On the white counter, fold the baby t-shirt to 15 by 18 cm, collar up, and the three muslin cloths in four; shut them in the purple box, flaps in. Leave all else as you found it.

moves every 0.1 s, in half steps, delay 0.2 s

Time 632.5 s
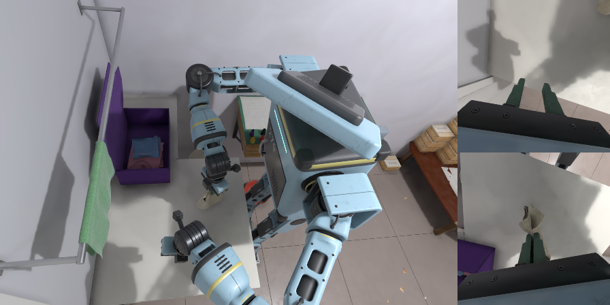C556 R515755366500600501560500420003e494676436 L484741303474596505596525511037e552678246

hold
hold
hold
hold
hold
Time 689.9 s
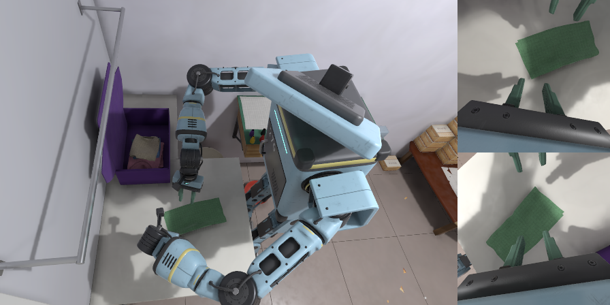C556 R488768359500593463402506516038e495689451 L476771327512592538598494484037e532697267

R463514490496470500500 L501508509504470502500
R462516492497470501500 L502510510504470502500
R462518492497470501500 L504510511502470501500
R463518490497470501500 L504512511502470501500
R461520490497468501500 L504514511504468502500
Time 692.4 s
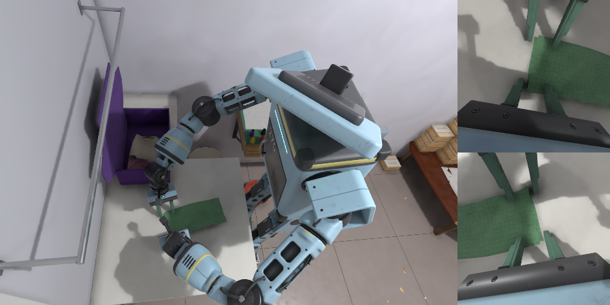C556 R470789352520589459407504465037e503709431 L478789333488589544593496535036e538706264

R504504502500500500496 L506504502500500500496
R503504503 L506506502
R503504503500500500496 L506506502500500500496
R503504503
R504504502502500501497 L504506500498500499497
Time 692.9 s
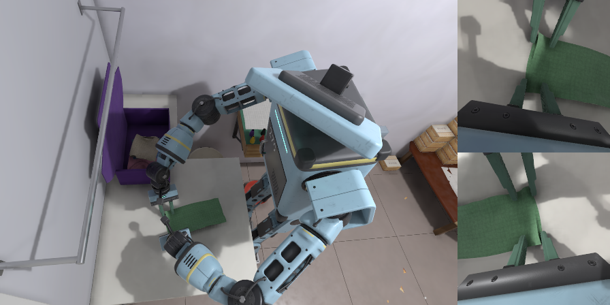C556 R471789353519589458407504465025e502709432 L480789333487589544593496535025e539706264

R504504502 L506506501
R504504502500500500496 L504506500500500500496
R503504503 L504506500
R504504502500500500497 L504506500500500500497
R504504502 L506506501
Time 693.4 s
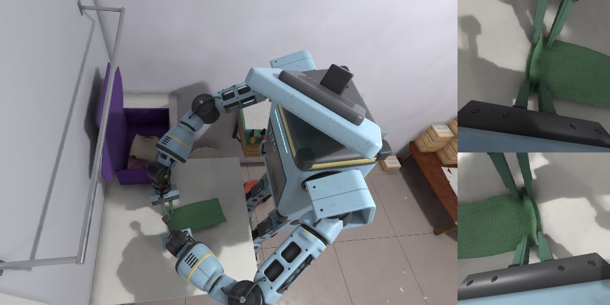C556 R472789353519589458406503465018e502708434 L480789334487589544593496535018e539706263

R503504503502500501496 L506506501498500499496
R505504504
R505504504500500500497 L504506500498500499497
L506506501
R504504502500500500497 L506508501500500500497
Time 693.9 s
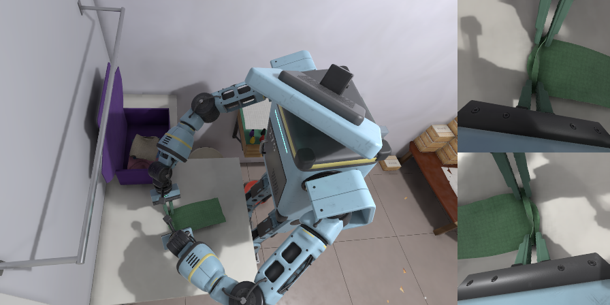C556 R473789353519589459406503465006e502708435 L481789334487589544593497536007e540706263

R506506502 L506508501
R505506504
R505506504 L506508501
R505506504502500501497 L506508501498502499497
hold
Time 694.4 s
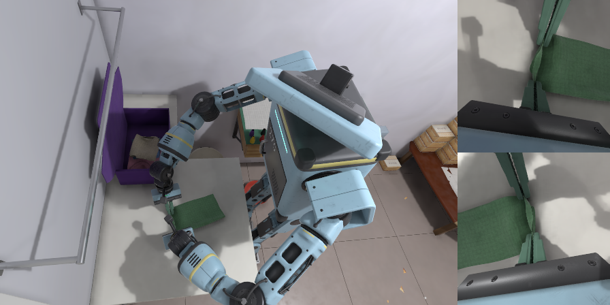C556 R474789354518589458406503465003e502708436 L482789334486589544593497536003e540706263

L504508500
R501506503501500498504 L504508500498500499504
hold
hold
hold
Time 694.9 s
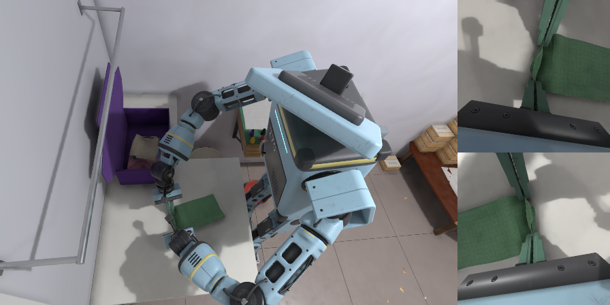C556 R475789354518589458406503465003e502708436 L483789334486589544594497535003e540706263

hold
R503500503502498501500 L506502501
R508494506501498503500 L510496502498498499500
R510488507 L512488503499498502500
R510484507498500504500 L512482503498500504500
R511484505498498504500 L512484503498500504500
R511484505498498504500 L513484506498498504500
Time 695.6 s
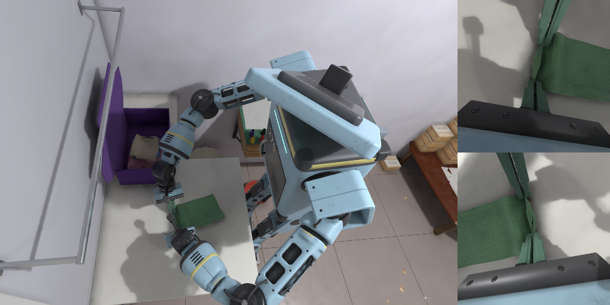C556 R476787355517589458407501464003e500706440 L485787335485589543593498536003e541705261

R513484506 L515482506e502486490
R517482507498498504500 L517480507499498502500
R518480508498498504500 L518480508499498502500
R518476510498498504500e492476523 L520478509
R518478508498498504500e493476521 L520478509499500502500
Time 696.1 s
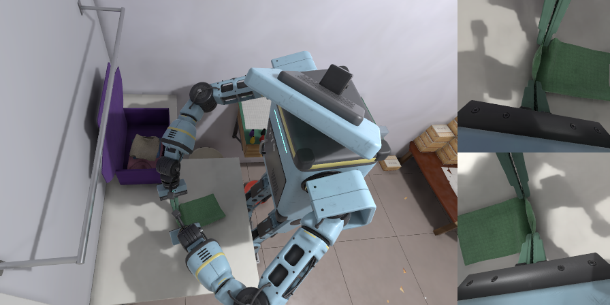C556 R480782356515589457407497463003e499702446 L488782337482589542593501538003e543702258

R520480509498498504500 L520478509498498504500
R520480509498498504500 L520480509
R520478509498498504500 L519480511499500502500
R520478509498498504500 L519480511499500502500
R520482509498498504500 L520480509499498502500
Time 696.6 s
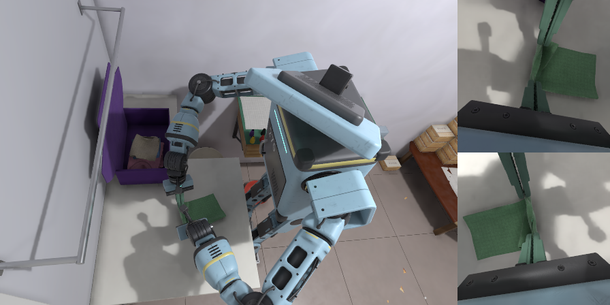C556 R485776359512589456408493462003e497697452 L494776339479589541592504539003e545700256

R518480508 L522480510499498502500
R520480509499500502500 L522482510499498502500
R520482509498498504500 L522482510499498502500
R523484508498498504500 L522484510499498502500
R522488510498498504500 L522488510498498504500
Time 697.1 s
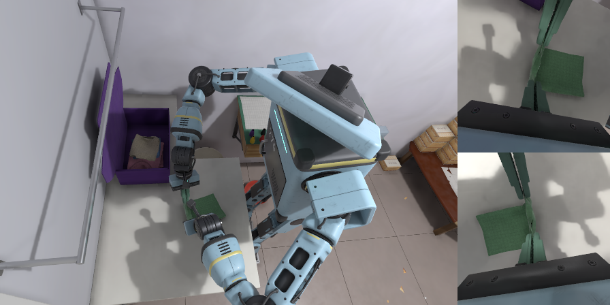C556 R490770361509589455409489461003e497693457 L499771342477589540591506540003e547700254

R520492509498498504500 L522492510
R520498509498498504500 L521498511499500502500
R520504509498498504500 L521504511498500504500
R522510510498498506500 L523510512498498504500
R524512510498498506500e504504511 L524512510
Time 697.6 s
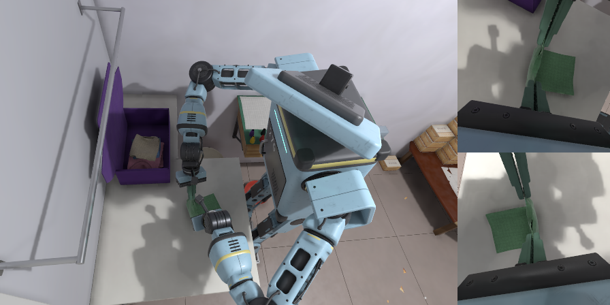C556 R496768364506588454410485459003e497691461 L505769344474589538591509541003e548701254

R524516510497498503500e504506511 L522514510499498502500
R520516509497498503500 L522518510498498504500
R522518510498498504500 L522518510497498503500e501516507
R518516508498498506500 L520516509498498504500e499512506
R518516508498498506500 L518516508e504514506
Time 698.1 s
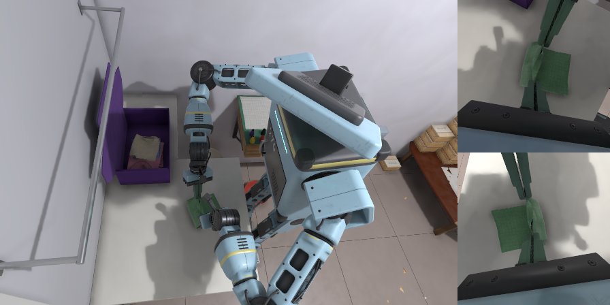C556 R502772366504587451411481458003e499694464 L511772347471588537590512543003e549706255

R518518508498498504500 L518518508499500502500
R517514507498498504500 L517516507498498504500
R517518507498498504500 L518518508
R517518507498498506500 L518518508499498502500
R515518506 L517518507
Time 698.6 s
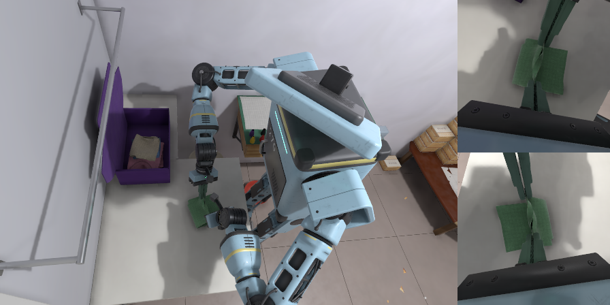C556 R506776368501587450413476457003e501699467 L516777349468588535589515544003e551711257

R515518506498500504500 L515518506497498503500
R513516506 L513516506
R513516506498498504500 L513514506
R509514504 L511514505499500502500
R509514504499498502500 L511514505
